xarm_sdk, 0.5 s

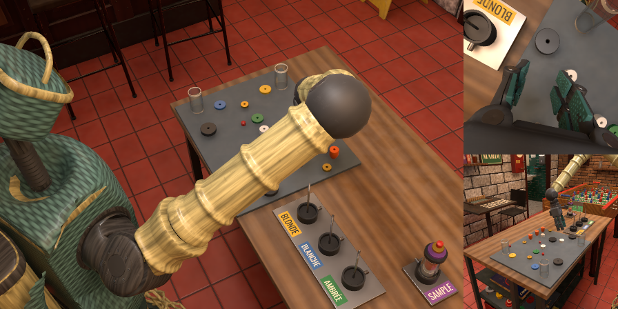R 645 -231 936, -31 8 -95, 23 97 0, 47. Base. Camera -197 -762 2124, 48 44 -76, 60 -80 -7
arm.set_servo_cartesian([644.8, -231.5, 935.9, 179.9, -18.7, 166.9])
arm.set_gripper_position(359)
base.move(0.0, 0.0, 0.0)

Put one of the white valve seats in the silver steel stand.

arm.set_servo_cartesian([637.8, -163.9, 930.9, 179.9, -18.7, 168.7])
